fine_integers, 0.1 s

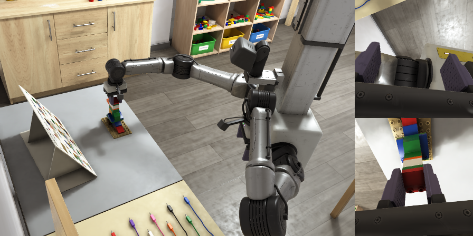R 676 -304 159, 0 0 -100, 86 50 0, 30. L 200 221 427, 1 1 -100, 1 -100 -1, 94. Base. Camera 526 1004 1182, -9 -76 -64, -99 2 11
67558,-30448,15942,15614,27224,12,3048,20018,22123,42672,-31310,-142,-99,9400,0,0,0

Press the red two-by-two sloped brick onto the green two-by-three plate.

67473,-30413,15843,15623,27242,17,4148,19936,22182,42720,-31307,-142,-93,9400,0,0,0
